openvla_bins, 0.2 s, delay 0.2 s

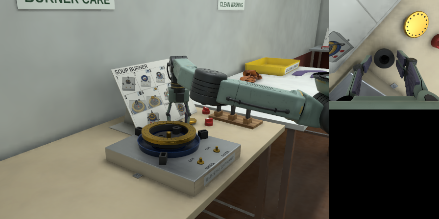R 58 51 1261, 1 95 31, 99 -5 12, 64. Base. Camera 479, -1 -95 -31

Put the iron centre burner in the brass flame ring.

128 128 128 128 128 128 40 128 128 128
